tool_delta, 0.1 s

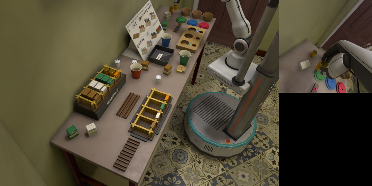R 334 1013 1960, 0 100 1, 31 -1 95, 28, tips 22 41 176, 34 91 178, 9 91 178, -14 59 81, -31 58 73. Base. Camera 1188, 1 75 67, 100 -1 0

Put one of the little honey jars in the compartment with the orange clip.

R486448498501499484485t501508498i499495499m500497499r500502499l500501499 B500500500
